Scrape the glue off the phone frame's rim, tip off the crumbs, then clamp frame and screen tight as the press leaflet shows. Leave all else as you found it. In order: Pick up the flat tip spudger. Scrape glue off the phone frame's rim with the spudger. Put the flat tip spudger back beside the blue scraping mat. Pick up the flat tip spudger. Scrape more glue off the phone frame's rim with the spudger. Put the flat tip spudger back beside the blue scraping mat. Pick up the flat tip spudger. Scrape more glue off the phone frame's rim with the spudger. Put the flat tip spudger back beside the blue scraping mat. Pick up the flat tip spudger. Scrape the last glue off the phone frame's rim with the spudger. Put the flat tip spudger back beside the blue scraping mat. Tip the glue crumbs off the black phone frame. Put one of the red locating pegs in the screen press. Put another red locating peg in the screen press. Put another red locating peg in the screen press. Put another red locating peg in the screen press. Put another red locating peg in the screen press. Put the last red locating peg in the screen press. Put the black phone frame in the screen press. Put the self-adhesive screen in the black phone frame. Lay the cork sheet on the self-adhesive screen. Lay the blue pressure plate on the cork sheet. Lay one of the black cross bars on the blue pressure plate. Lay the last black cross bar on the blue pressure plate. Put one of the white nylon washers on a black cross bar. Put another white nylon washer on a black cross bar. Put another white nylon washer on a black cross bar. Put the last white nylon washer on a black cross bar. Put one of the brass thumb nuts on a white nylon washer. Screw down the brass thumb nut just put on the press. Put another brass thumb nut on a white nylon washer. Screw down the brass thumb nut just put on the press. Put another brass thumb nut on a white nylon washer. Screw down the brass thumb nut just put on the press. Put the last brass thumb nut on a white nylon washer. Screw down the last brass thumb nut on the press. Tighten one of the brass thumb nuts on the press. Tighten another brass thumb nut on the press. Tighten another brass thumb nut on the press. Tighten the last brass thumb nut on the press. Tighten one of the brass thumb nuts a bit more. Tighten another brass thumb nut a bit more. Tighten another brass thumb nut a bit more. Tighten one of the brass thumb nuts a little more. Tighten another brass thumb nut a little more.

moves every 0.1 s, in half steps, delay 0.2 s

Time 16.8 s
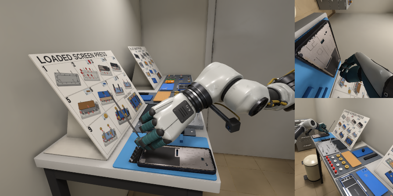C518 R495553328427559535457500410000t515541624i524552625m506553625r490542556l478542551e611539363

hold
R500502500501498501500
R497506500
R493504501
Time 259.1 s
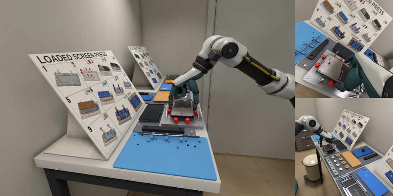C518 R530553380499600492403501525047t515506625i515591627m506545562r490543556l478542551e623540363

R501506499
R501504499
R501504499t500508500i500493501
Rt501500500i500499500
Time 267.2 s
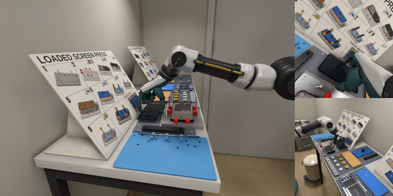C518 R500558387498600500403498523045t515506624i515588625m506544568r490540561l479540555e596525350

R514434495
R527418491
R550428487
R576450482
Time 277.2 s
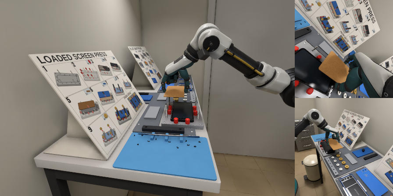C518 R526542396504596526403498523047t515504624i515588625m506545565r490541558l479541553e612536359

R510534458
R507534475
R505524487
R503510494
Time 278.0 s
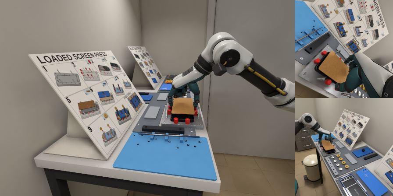C518 R530551380505597526403499523047t515504624i515588625m506545565r490541558l479541553e616545347

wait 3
R500496497
R497496497503500500500
R497498497
R499502499
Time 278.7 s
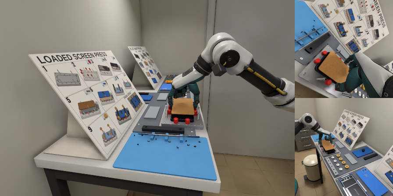C518 R529551380505596526403499523047t515504624i515588625m506545565r490541558l479541553e616545347

R501504499
R501506499
R501506499
R501506499
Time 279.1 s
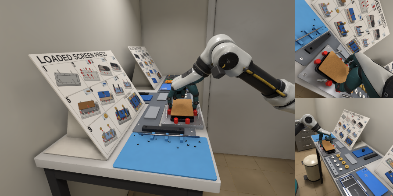C518 R529552380505596527403499523047t515504624i515588625m506545565r490541558l479541553e616545346

R503504497t500504500i500496500
Rt499500500i500499500
Rt500498500i500502500
R501494499t500496500i500504500
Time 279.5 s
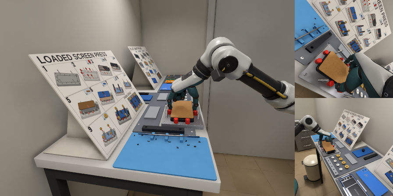C518 R529554380505596527403499523048t515504624i515588625m506545565r490541558l479541553e617545346

Rt500496500i500504500
Ri500503500m500500502r500500502l500499501
Rt500499500i500502500m500499505r500499504l500500503
Rm500499507r500499504l500499503
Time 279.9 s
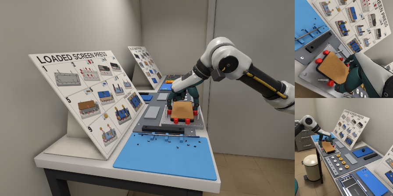C518 R529554380505596527403499523054t515500624i515592625m506545565r490541558l479541553e617546346

Rr500499505l500500503
Rm500500504
Rl500500502
Rr500500502
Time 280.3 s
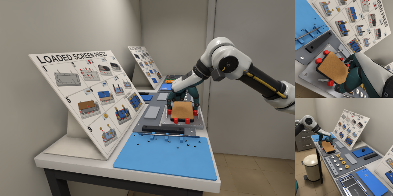C518 R529554381505596527403499523054t515499624i515594625m506543572r490540564l478540557e617545346

Rm500500501
R501494499i500501500l501500501
R501480499
R502462496t500495500i500505500
R502448496t500493500i500507500l500499501
R501442499t500495500i500504500
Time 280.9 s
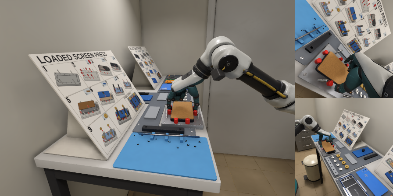C518 R529553381505596527403499523055t515499624i515594625m506543574r490540566l479540559e617545346

R501446499t501493499i501506499
R501456499
R503474497t500496499i500504499
hold
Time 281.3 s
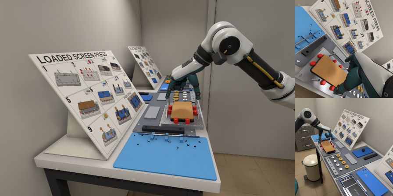C518 R529542381505596527403499523066t515492624i515602625m506543574r490540566l478539560e612542347

hold
hold
hold
Ri501500500m500500501
R500496497i503500500m499501511
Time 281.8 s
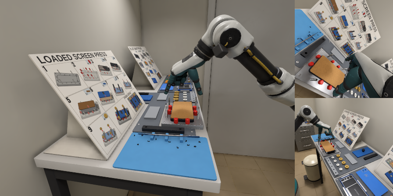C518 R529540380505596527403499523072t515488623i515606624m506543574r490540566l478539560e611541347

Ri506500501m499510532
Ri507501500m499539546
Rm501559536
Ri503500500m501544517
Rm501524502
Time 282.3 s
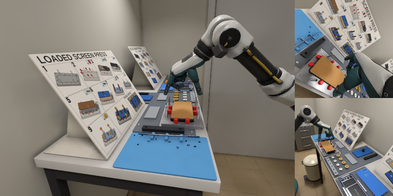C518 R529540380505596527403499523078t515488623i521606624m505555609r490540566l478539560e611541347

Rm501511500
hold
Rm500504500 B500499501
B498496503
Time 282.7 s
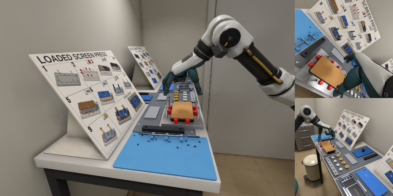C518 R529540380505596527403499523096t515488623i524606624m506603625r490540566l478539560e611541347

B496492506
B494487510
B493483514
B491479517
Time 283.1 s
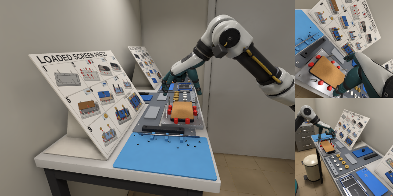C518 R528540380505596527402499522096t515488623i524606624m506607625r490540566l478539560e611541349

B490475520
B488471523
B487468525
B486465527
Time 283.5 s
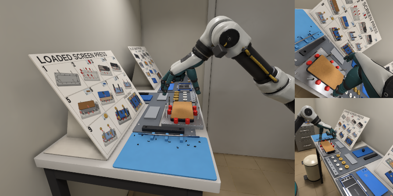C518 R528540382503596527401499517096t515488623i524606624m506607625r490540566l478539560e612541355

B484462530
B483460532
B483458534
B483456535
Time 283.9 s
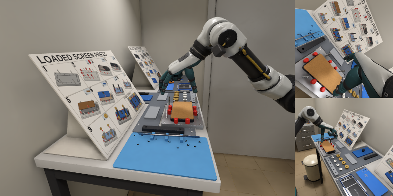C518 R526540386501596527400499509096t515488623i524606624m506607625r490540566l478539560e612541365

B482454536
B481453537
B480452538
B481452538
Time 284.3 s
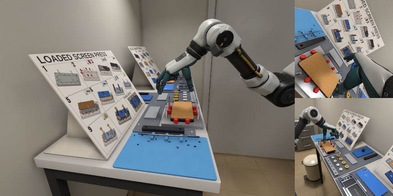C518 R524540389498596527400499498096t515488623i524606624m506607625r490540566l478539560e611541378

B481453538
B481453537
B482454536
B482455536
